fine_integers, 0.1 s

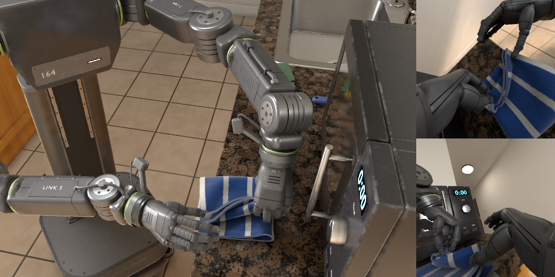R 671 43 969, 49 83 -27, 80 -31 51, 70, tips 13 -2 104, 18 80 106, 3 81 105, -10 81 102, -23 80 90. L 685 157 953, -22 22 -95, -67 67 31, 1, tips 15 -36 103, 19 -50 106, 3 -47 106, -11 -42 103, -23 -43 92. Camera 1014 -197 1545, -61 42 -67, 55 83 2
67147,4305,96861,-16007,-16427,-16989,6994,1262,-205,10448,1773,8036,10553,301,8062,10533,-1041,8080,10214,-2289,8048,8957,68531,15681,95268,11473,-27639,-4367,56,1524,-3568,10317,1856,-5032,10640,284,-4735,10568,-1086,-4174,10251,-2335,-4314,9236

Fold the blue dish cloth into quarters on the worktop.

66855,4397,96864,-16008,-16430,-16989,6958,1255,-188,10451,1767,8019,10547,306,8081,10533,-1037,8099,10212,-2305,8186,8940,68625,15608,95433,11467,-27662,-4165,1894,1272,-2165,10462,1754,-5697,10534,338,-5758,10511,-1088,-5721,10304,-2390,-5955,9235
